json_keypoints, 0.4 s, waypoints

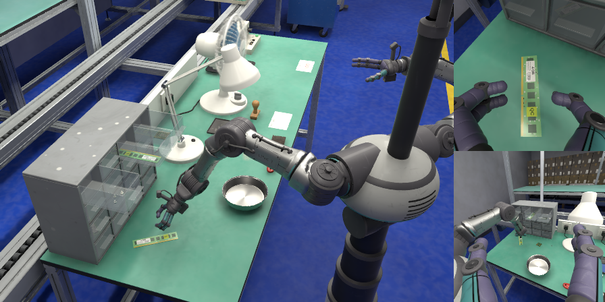R 229 -86 466, 33 94 -7, 94 -33 3, 83, tips 0 -50 96, 8 49 97, -8 49 97. L 331 502 64, 8 70 -71, 95 -28 -17, 40, tips 0 26 84, 8 -25 85, -8 -25 85. Camera -590 749 1022, 71 -37 -60, -46 -89 0
{"right": {"points": [189.7, -199.0, 474.4, 180.6, -69.1, 464.6, 278.0, -103.0, 467.3], "thumb": [0.0, -49.8, 96.1], "index": [7.6, 49.0, 96.9], "middle": [-7.6, 49.0, 96.9]}, "left": {"points": [321.8, 417.8, 148.4, 359.6, 493.9, 58.5, 302.9, 510.6, 68.8], "thumb": [0.0, 26.2, 84.2], "index": [7.6, -25.1, 85.3], "middle": [-7.6, -25.1, 85.3]}}

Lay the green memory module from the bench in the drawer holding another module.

{"right": {"points": [189.5, -199.1, 474.4, 180.4, -69.1, 464.6, 277.8, -103.1, 467.4]}, "left": {"points": [322.6, 418.0, 128.2, 360.3, 494.1, 38.3, 303.9, 510.7, 48.5], "thumb": [0.0, 26.3, 84.3], "index": [7.6, -25.0, 85.3], "middle": [-7.6, -25.0, 85.3]}}
